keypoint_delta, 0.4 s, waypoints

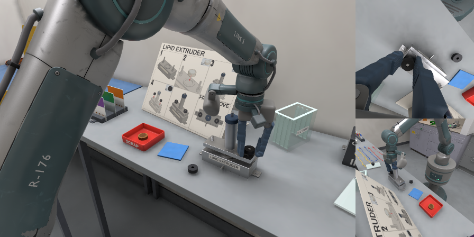R 165 398 544, 0 100 0, -97 0 25, 28. Camera 473, -2 47 88, 100 4 0

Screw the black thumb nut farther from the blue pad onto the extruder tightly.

R500499497517501511484501488
